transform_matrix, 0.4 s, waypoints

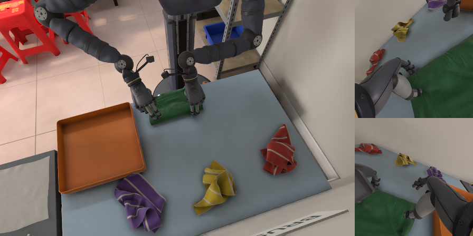R 381 -251 84, 21 33 -92, 98 -3 21, 75, tips 15 2 125, 23 92 125, 6 92 125, -10 40 66, -22 39 59. L 380 -91 16, 1 0 -100, -100 -4 -1, 49, tips 15 -15 124, 24 -79 125, 7 -79 125, -10 -41 63, -22 -39 57. Base. Camera 829 -262 847, -44 10 -89, 28 96 -3
right matrix: -0.046 0.977 0.208 0.381 0.943 -0.026 0.332 -0.251 0.330 0.211 -0.920 0.084; gripper: 0.075; thumb: 0.015 0.002 0.125; index: 0.023 0.092 0.125; middle: 0.006 0.092 0.125; ring: -0.010 0.040 0.066; little: -0.022 0.039 0.059
left matrix: 0.045 -0.999 0.012 0.380 -0.999 -0.045 0.002 -0.091 -0.002 -0.012 -1.000 0.016; gripper: 0.049; thumb: 0.015 -0.015 0.124; index: 0.024 -0.079 0.125; middle: 0.007 -0.079 0.125; ring: -0.010 -0.041 0.063; little: -0.022 -0.039 0.057
base: 0.000 0.000 0.000

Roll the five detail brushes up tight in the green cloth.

right matrix: -0.047 0.977 0.208 0.381 0.943 -0.026 0.332 -0.251 0.330 0.211 -0.920 0.084; index: 0.023 0.091 0.125; little: -0.021 0.040 0.058
left matrix: 0.045 -0.999 0.004 0.380 -0.999 -0.045 0.002 -0.092 -0.002 -0.004 -1.000 0.013; gripper: 0.045; thumb: 0.015 -0.020 0.124; index: 0.024 -0.075 0.125; middle: 0.007 -0.075 0.125; ring: -0.010 -0.040 0.066; little: -0.021 -0.040 0.059
